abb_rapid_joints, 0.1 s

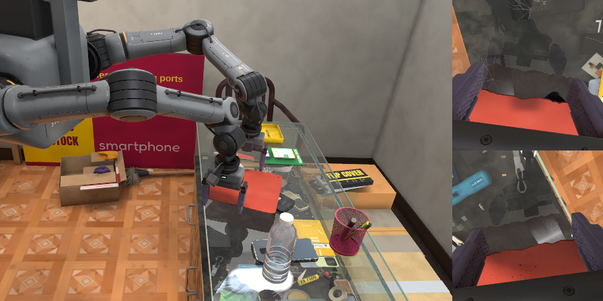R joints 107 -3 -124 73 -62 26 79, 541 7 1002, 0 -1 -100, -100 4 0, 94. L joints 104 31 -117 81 -73 14 52, 568 242 1001, 0 1 -100, 100 5 1, 94. Torso joints 462. Base. Camera 689 -924 1723, -14 85 -50, 97 21 9
T_ROB_R: MoveAbsJ [107.4,-2.6,-123.5,73.2,-62.2,25.9,79.3], vmax, fine, tool0;
T_ROB_R: g_MoveTo 94.0;
T_ROB_L: MoveAbsJ [103.7,31.2,-117.0,81.4,-72.5,13.7,52.3], vmax, fine, tool0;
T_ROB_L: g_MoveTo 94.0;
Set_torso [461.5];
Set_base [0.0,0.0,0.0];

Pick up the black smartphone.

T_ROB_R: MoveAbsJ [108.9,0.1,-124.1,77.8,-60.3,25.4,73.7], vmax, fine, tool0;
T_ROB_L: MoveAbsJ [105.2,33.9,-116.5,91.5,-71.8,12.2,66.7], vmax, fine, tool0;
Set_base [0.0,0.2,0.0];
